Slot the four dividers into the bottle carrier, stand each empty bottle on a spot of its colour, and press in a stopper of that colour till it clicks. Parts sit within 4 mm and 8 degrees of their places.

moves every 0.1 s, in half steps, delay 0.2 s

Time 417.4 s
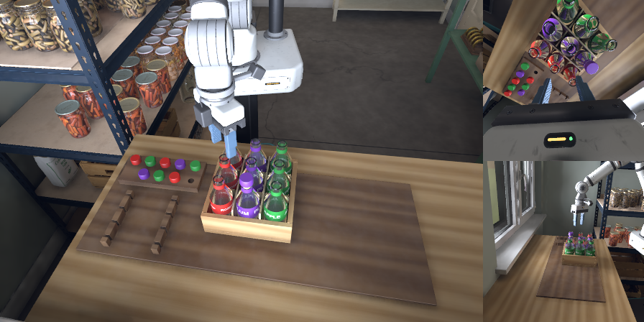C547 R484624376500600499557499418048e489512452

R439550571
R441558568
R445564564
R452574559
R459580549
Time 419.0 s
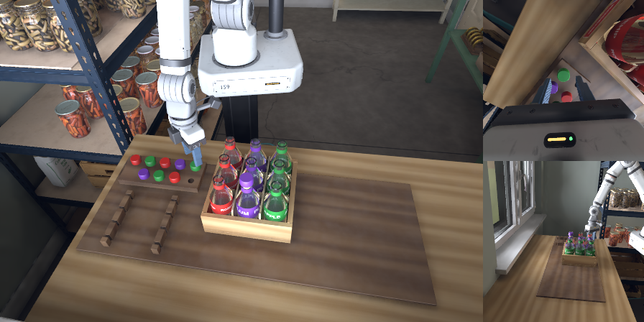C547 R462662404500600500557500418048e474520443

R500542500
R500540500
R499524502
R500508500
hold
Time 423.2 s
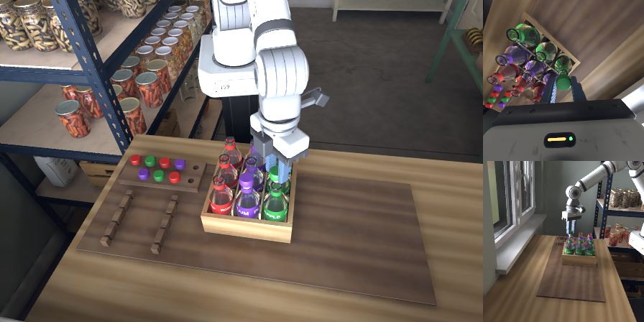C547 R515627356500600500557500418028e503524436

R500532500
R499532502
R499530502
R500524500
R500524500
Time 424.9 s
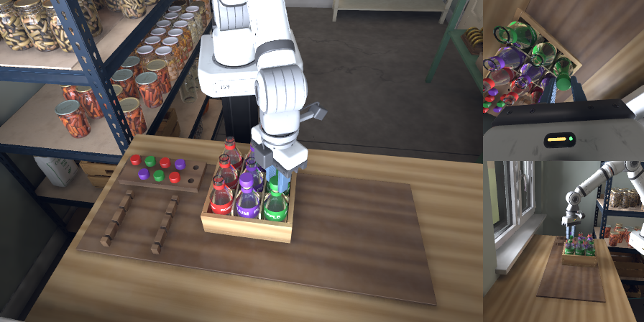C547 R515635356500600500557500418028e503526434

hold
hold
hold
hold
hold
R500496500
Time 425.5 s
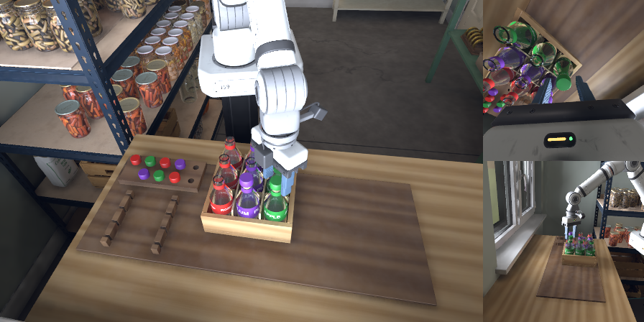C547 R515635356500600500557500418048e503526434

R500486500
R499472502
R496454505
R483448512
R458460523
R434484536
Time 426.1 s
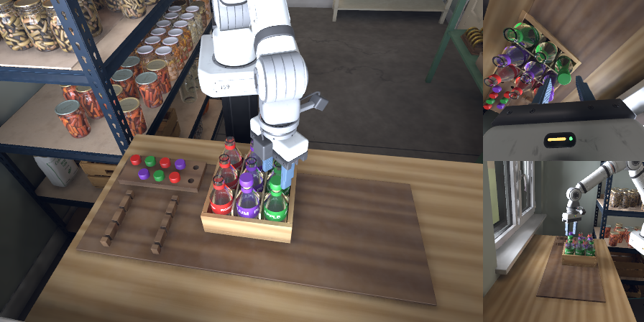C547 R514626357500600499557500418048e502522438

R416504545
R408514552502500501500
R406518552
R406522552
R406524552
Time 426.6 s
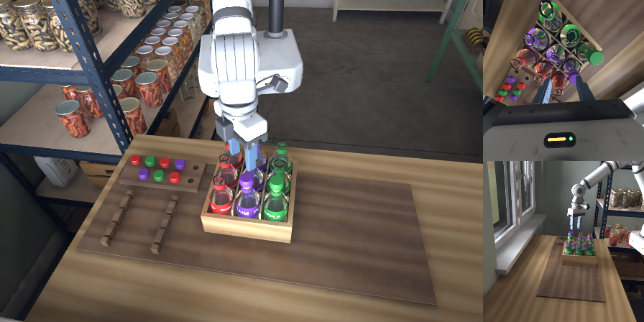C547 R493627369500600500557500418048e493516446

R407526550
R410530550
R411538549
R414544548
R418554546
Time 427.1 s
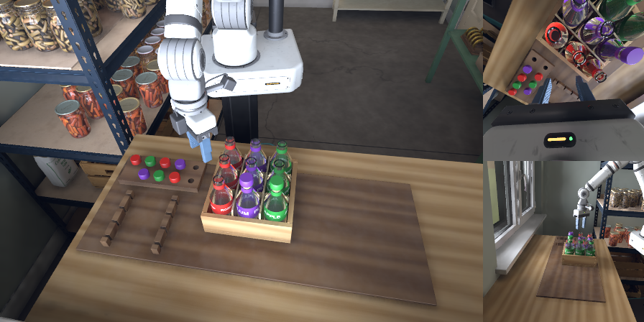C547 R466636383500600500557500418048e482514450

R423564543
R434572536
R452580528
R468576517
R484560510
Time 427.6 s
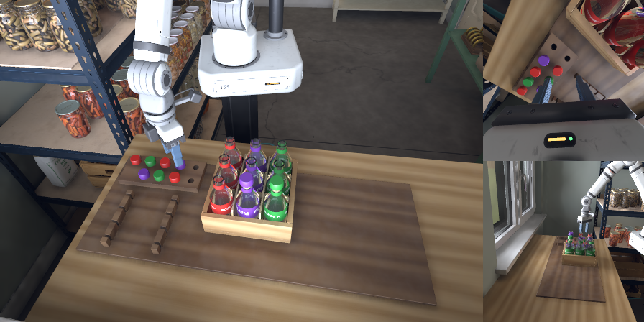C547 R450654393500600500557500418048e471519445

R493540505
R499520502
R500510500
R500502500
hold
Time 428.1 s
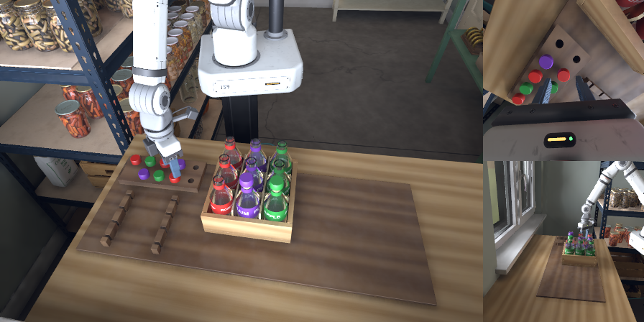C547 R448662394500600500557500418048e467525439

hold
hold
R500516500
R500534500
R500544500
R500538500
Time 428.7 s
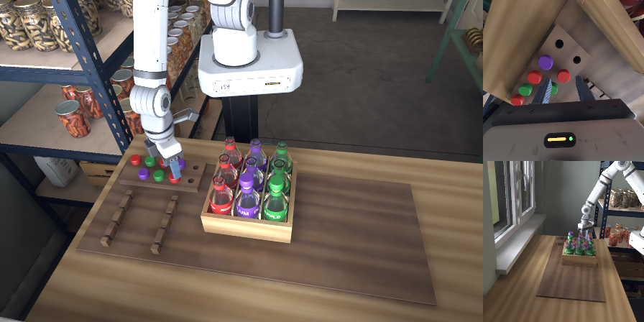C547 R448665394499600500557500418048e466527437

R500524500
hold
hold
hold
R499498502498500499460
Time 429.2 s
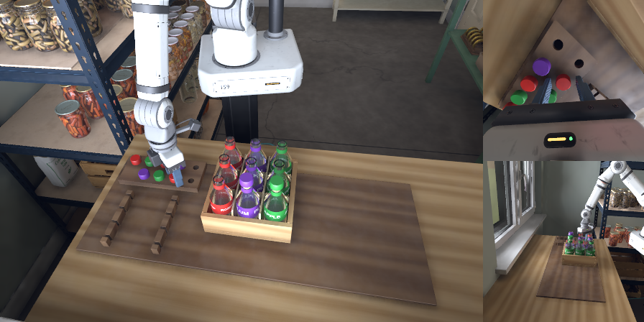C547 R448671394499600500557500418048e465530434

R499500502498500499460
R500500500500500500460
R502500501503500500463
hold
hold
R500494500
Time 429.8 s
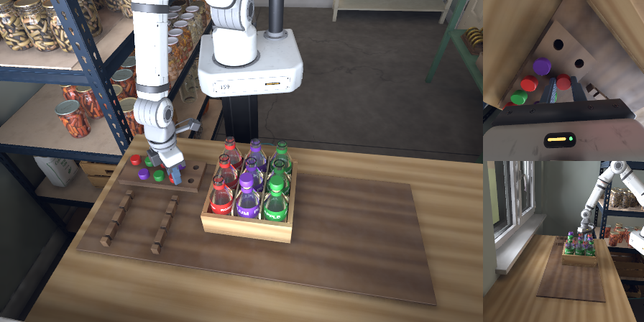C547 R448671394500600501557500418028e465530434

R500482500
R501460498
R504434495
R513416487
R526408478
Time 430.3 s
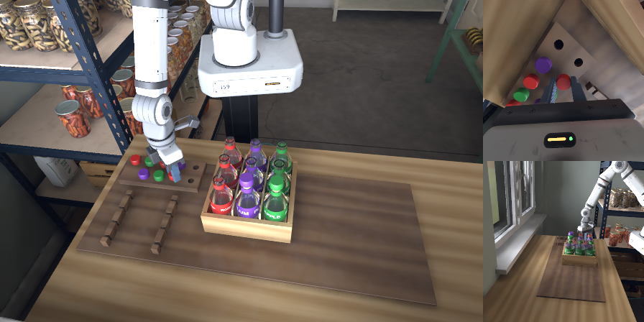C547 R448663394500600501557500418028e467525438

R541410466
R551418454
R559428447498500499500
R565436442
R568442439
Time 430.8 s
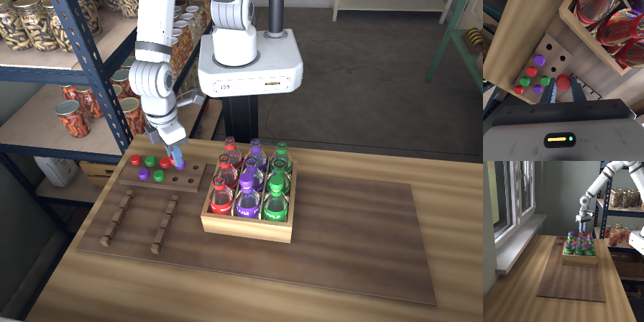C547 R459641384500600500557500418028e477517447

R571448439
R571454439
R569460441
R559472447
R543490460
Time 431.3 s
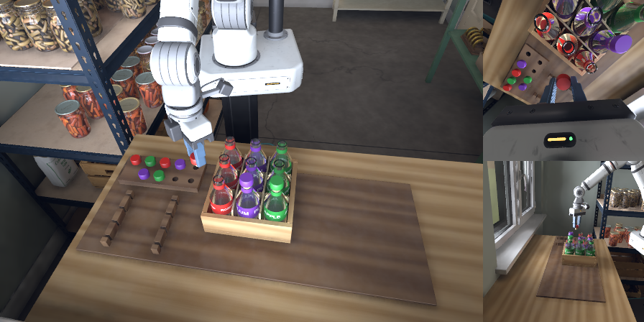C547 R475628370500600500557500418028e486517444

R526502478
R510506490
R503506497
R500504500
hold
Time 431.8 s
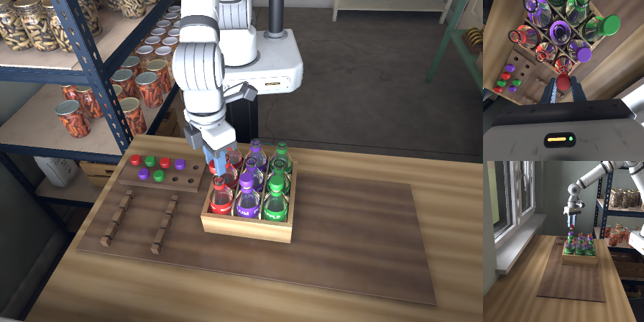C547 R484627362500600500557500418028e489519441

hold
R499508502
R499518502
R500528500502500501500
R498532499
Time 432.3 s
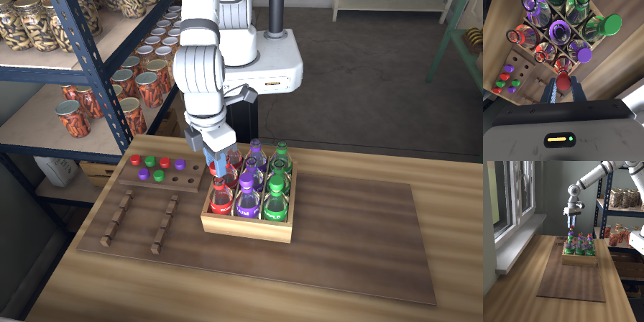C547 R484629362500600500557500418028e489520440

R498532499
R499528502
R502522501
R500524503
R500526500
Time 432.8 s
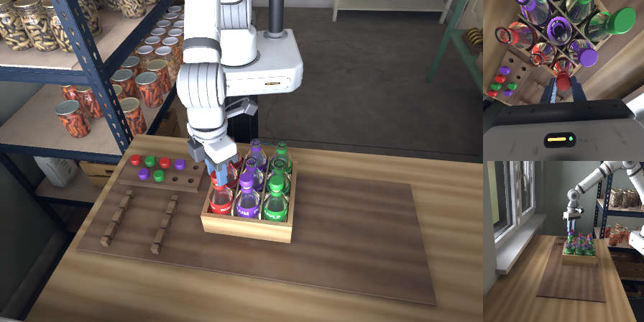C547 R483635362500600499557500418028e489522437

R500524500
R500516500
R500508500
hold
hold
R500500500500500500500
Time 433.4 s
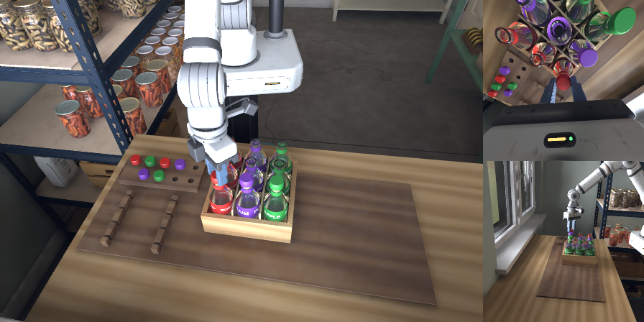C547 R483635362500600500557500418028e489522437

hold
hold
R500500500
R500500500500500500520
hold
hold
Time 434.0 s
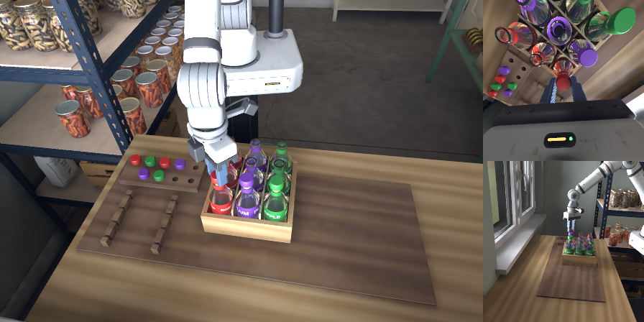C547 R483635362500600500557500418032e489522437

R500500500
hold
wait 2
R500492500
R500482503
R499462504
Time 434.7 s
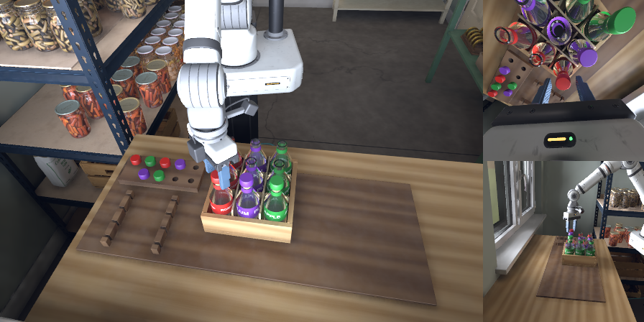C547 R483635362500600500557500418048e489522437

R495446509
R480454525
R464476548
R447502568
R438518579
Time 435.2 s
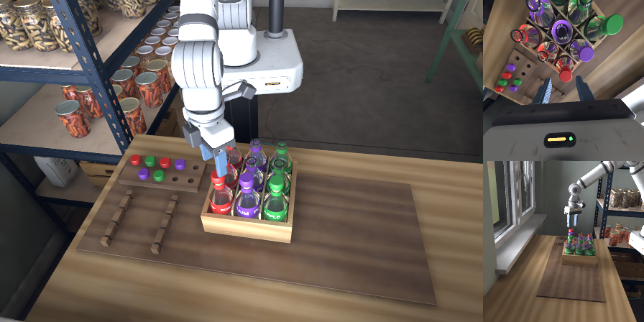C547 R481625366500600500557500418048e487516445

R436530585
R437538583
R440544580
R439552577
R443560572
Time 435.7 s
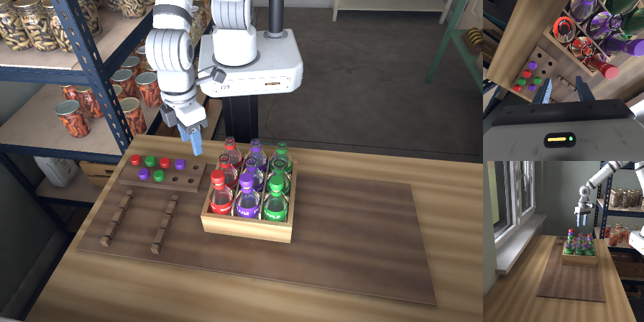C547 R465632386500600500557500418048e481511455

R450570567
R460580555
R467588543
R480578528
R490562512
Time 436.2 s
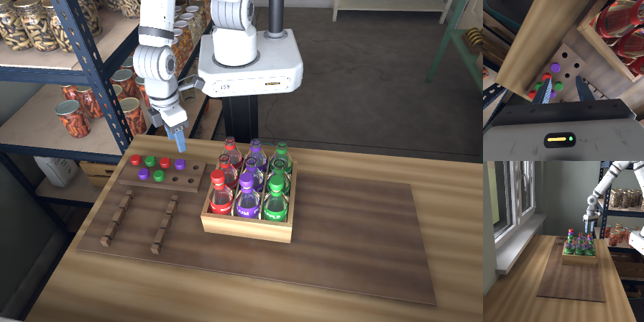C547 R452650404500600500557500418048e471515450

R498538506
R499520502
hold
R500502500
hold
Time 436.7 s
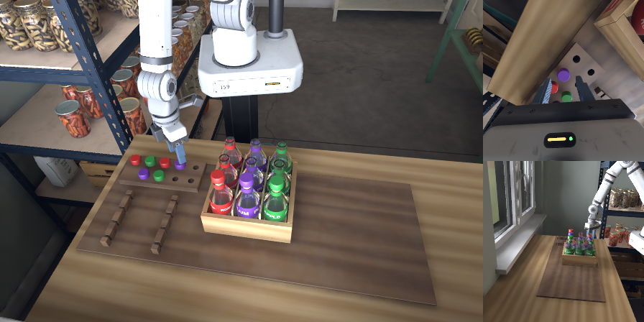C547 R450662406500600500557500418048e468520444

hold
R500516500
R500532500
R500542500
R500540500
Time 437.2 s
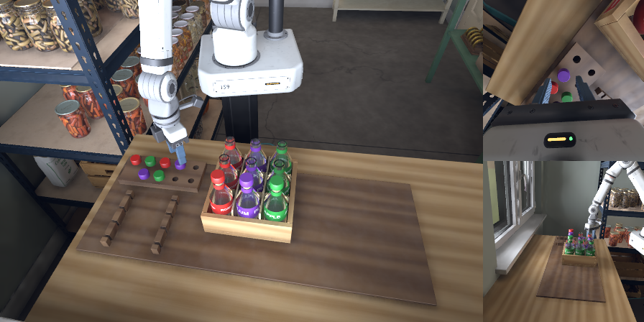C547 R450664406500600500557500418048e467523442

R502524501
R500508500
hold
hold
R500500500500500500460
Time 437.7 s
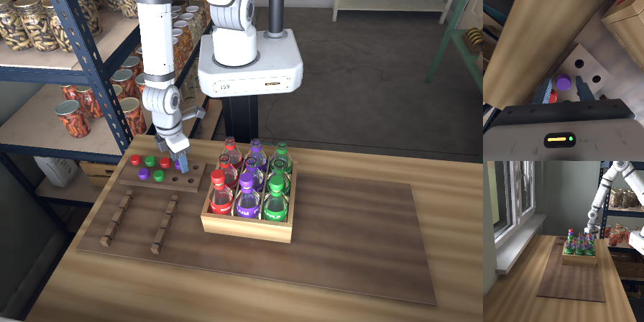C547 R450671406500600500557500418048e465526438

R500500500500500500460
R500500500500500500460
R500500500500500500461
hold
hold
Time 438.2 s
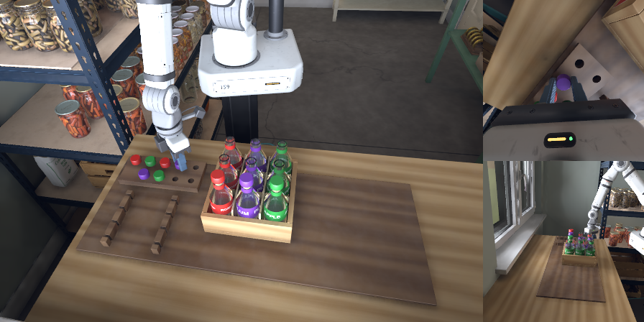C547 R450671406500600500557500418029e465526438

R500496500
R500486500
R500470500
R503444500
R505420497
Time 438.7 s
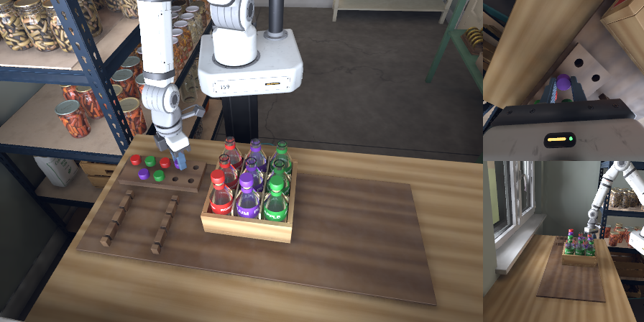C547 R450668406500600500557500418028e466524440

R519404490
R532402480
R551410469
R566420461
R575432456501500498500
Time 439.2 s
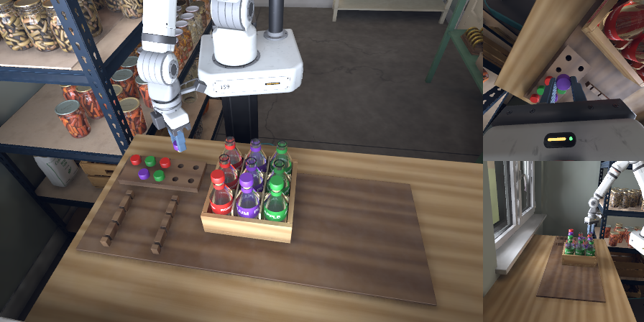C547 R457645402500600500557500418028e476512455

R581442452
R584450448
R588456446
R588460446
R590464447
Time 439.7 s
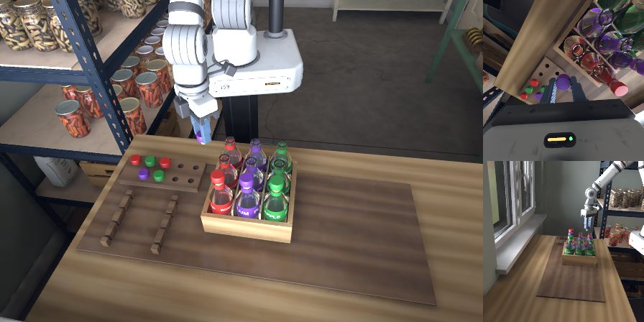C547 R480629388500600501557501418028e487509458

R589472449
R585482450
R564500460
R542516475
R519520490
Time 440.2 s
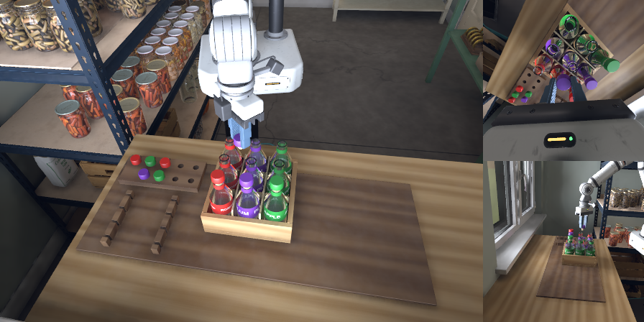C547 R500624376500600501557501418028e495512452

R505514497
hold
hold
hold
R499508502
R499520502
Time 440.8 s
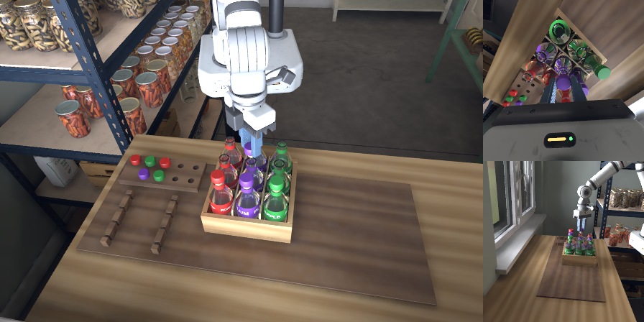C547 R502627375500600500557500418028e496514449

R499530502
R500534500
R500530500
R500528500
R499524502
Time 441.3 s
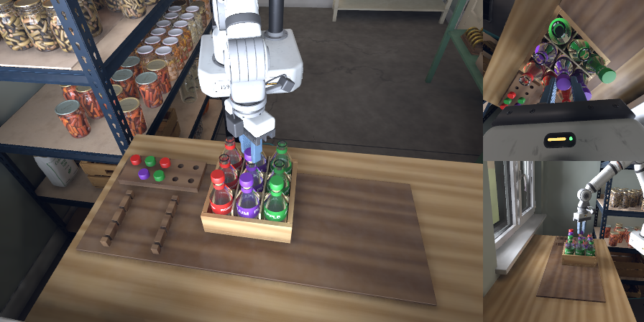C547 R502634375500600500557500418028e497516446

R500524500
R500524500500500500500
hold
R500516500
R499508502
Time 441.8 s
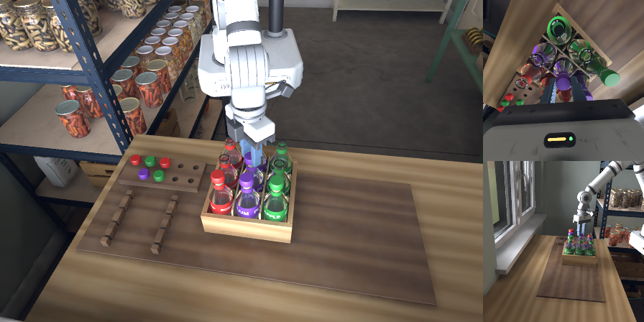C547 R502635375500600499557499418028e497516445

R499506502
hold
hold
R500500500500500500500
hold
hold
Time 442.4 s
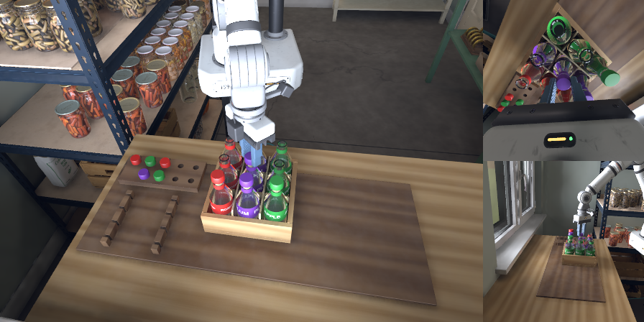C547 R502635375500600499557499418028e497516446

hold
R500500500500500500520
hold
hold
hold
hold
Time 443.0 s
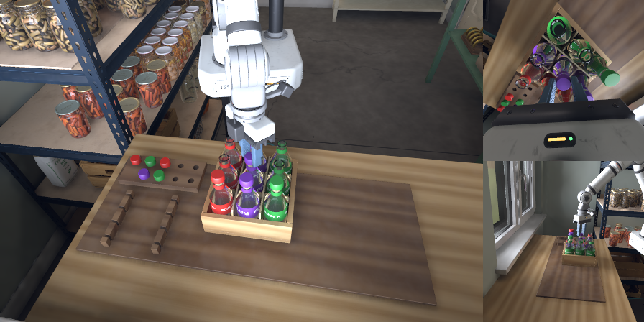C547 R502635375500600499557499418044e497516446

hold
R500496500
R500486500
R499470502
R495446503
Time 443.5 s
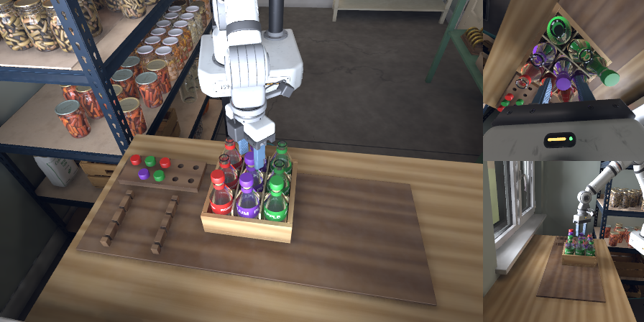C547 R502633375500600499557499418048e497516446

R485438506502500501500
R463452511
R438482519
R417512525
R408534530
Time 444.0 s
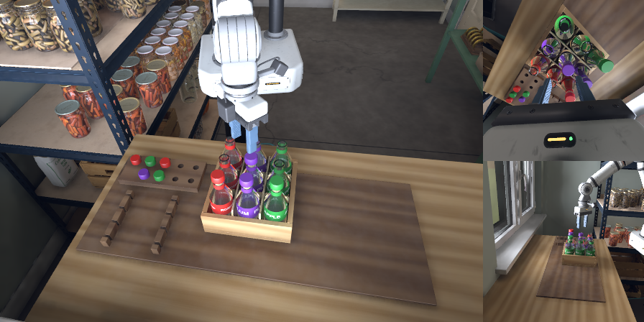C547 R494623377500600500557500418048e493511453

R407548532
R406552529500500500500
R408554528
R409554529
R408554530
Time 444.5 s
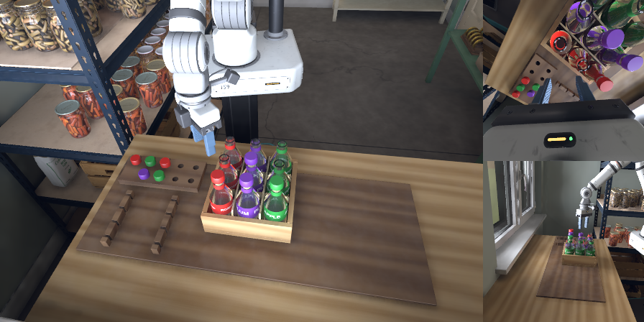C547 R470634385500600500557500418048e483513452

R408554530
R409556529
R413558527
R420562525
R435562522
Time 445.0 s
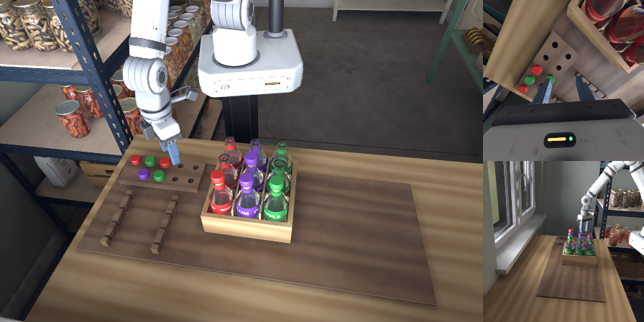C547 R447649393501600500557500418048e469518446

R459554513
R479540506
R493524502
R499510502
hold
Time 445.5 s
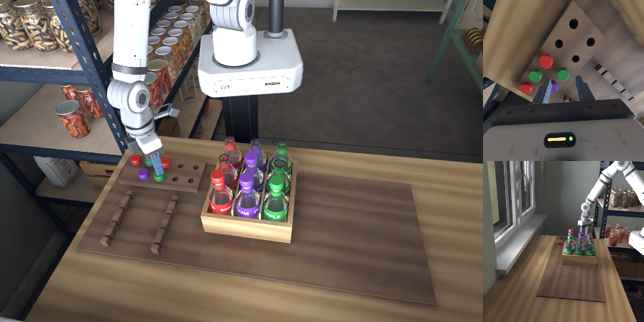C547 R437662396500600500557500418048e461525441

hold
R502516501
R502534501
R500544500
R498540499
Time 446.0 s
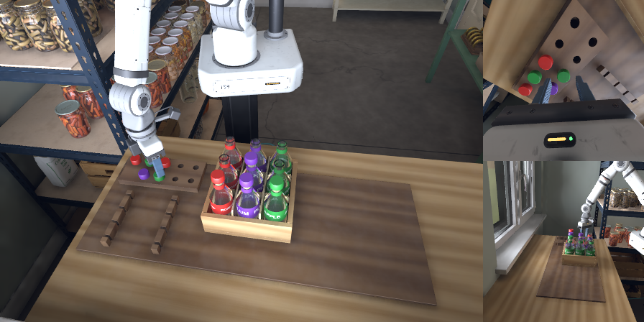C547 R437665396500600500557500418048e460528439

R500524500
hold
hold
hold
hold
R499500502500500500460
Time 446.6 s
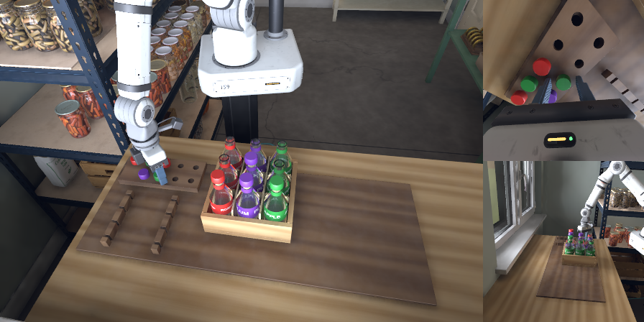C547 R437671396500600500557500418048e458531436

R499500502500500500460
R500500500500500500460
hold
R502500501500500500461
hold
R500496500
R500486500
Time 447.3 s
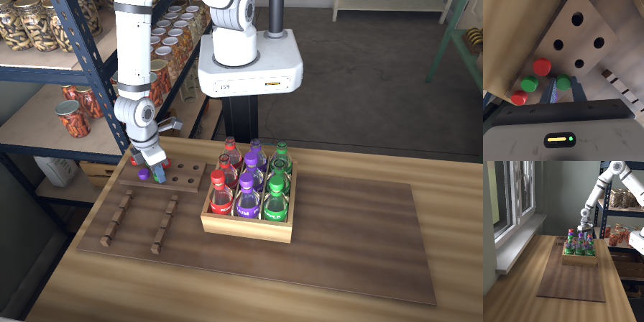C547 R437671396500600500557500418028e458531436

R500468500
R506440499
R514416496
R534404489
R555406483
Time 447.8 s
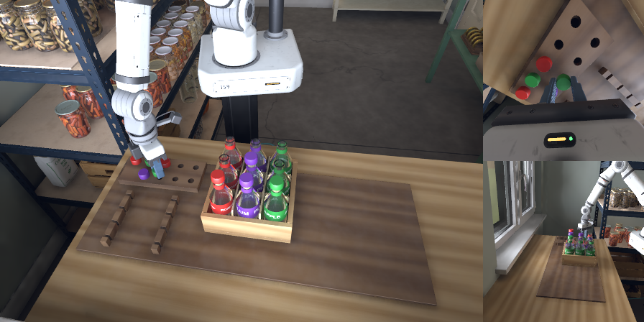C547 R438659396500600500557500418028e462524442

R573414477
R583426475
R591436474
R597444471
R602450470
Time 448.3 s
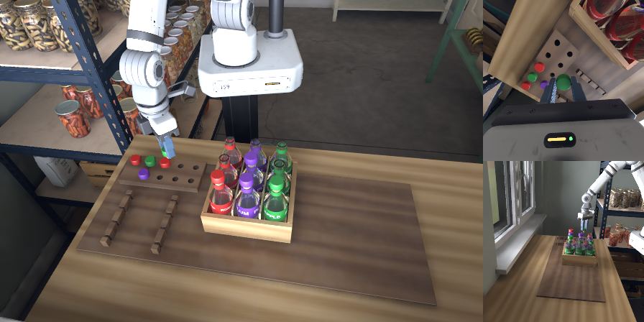C547 R454639391499600500557500418028e477513452

R602456470
R602458470
R602458470
R604460471
R605462470
